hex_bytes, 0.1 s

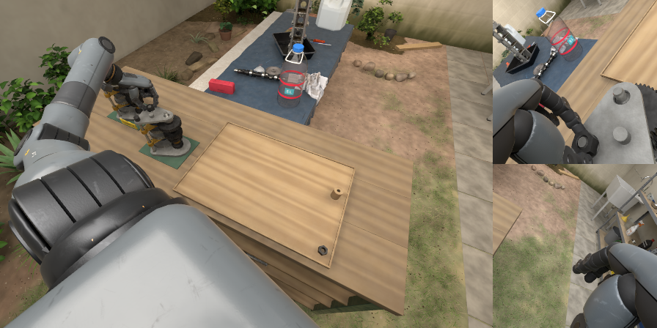R 576 390 -14, 0 100 0, 68 0 73, 96, tips 17 -13 122, 29 106 123, 6 107 125, -18 107 121. L -363 513 649, 0 100 0, -77 0 -64, 11, tips 17 -27 123, 25 -63 125, 6 -45 64, -14 -43 57. Base. Head 43 54. Camera 721, 0 81 59, 100 0 0

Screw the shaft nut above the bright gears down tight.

8008008008008008000008008008008008008008008008008008008008037FB7FB7F87FE8D2FFF7F585481A8077AF821800800800800800800800800800800800
